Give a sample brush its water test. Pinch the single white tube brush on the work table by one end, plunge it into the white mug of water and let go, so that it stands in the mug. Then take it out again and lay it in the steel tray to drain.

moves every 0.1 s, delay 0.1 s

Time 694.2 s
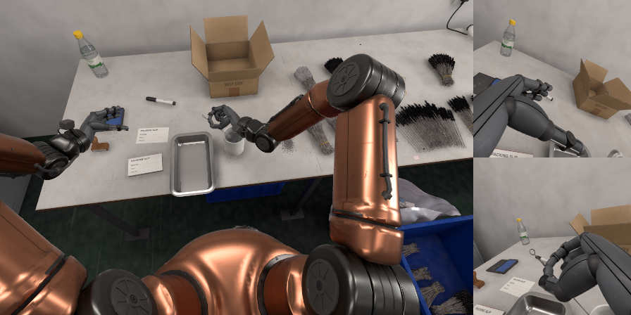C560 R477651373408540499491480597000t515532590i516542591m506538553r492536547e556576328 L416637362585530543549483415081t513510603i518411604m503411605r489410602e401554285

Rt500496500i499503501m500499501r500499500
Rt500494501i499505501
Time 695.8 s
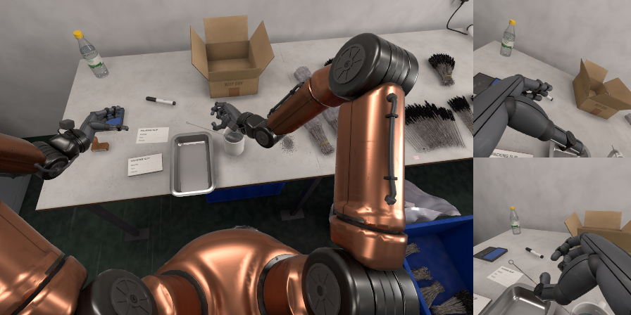C560 R479648371419558503490481598013t514521590i514558592m505536562r492534555e552564325 L416637362585530543549483415081t513510603i518411604m503411605r489410602e401554285

R493495493500502489500
R494496495500502492500
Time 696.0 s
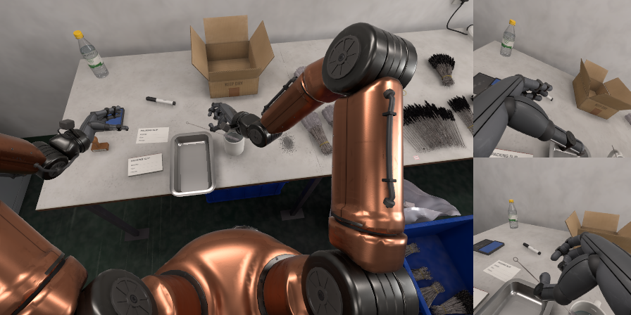C560 R477647369425566505489481598013t514521590i514558592m505536562r492534555e548558323 L416637362585530543549483415081t513510603i518411604m503411605r489410602e401554285

R496497496500501495500
R498498498501500497500
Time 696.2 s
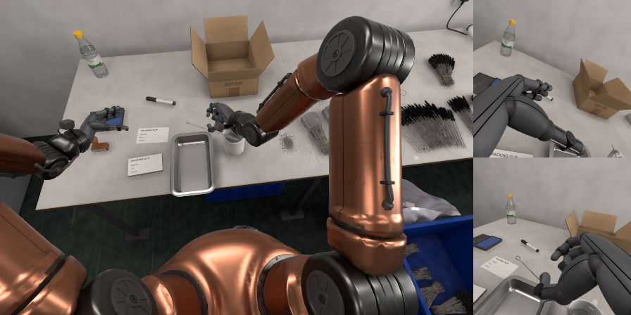C560 R476647368429570505490482598013t514521590i514558592m505536562r492534555e544555322 L416637362585530543549483415081t513510603i518411604m503411605r489410602e401554285

hold
R500500500500500500500
